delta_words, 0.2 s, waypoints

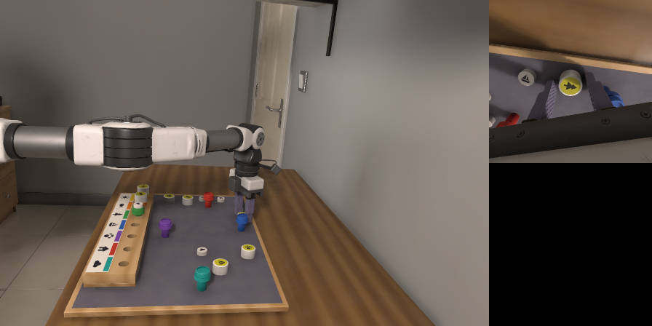R 33 427 951, 1 100 0, 49 0 -87, 45. Base. Camera 459, 2 28 96, 100 -9 0

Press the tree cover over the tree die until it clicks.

R right 0 tipaway 0 close 40 B500500500
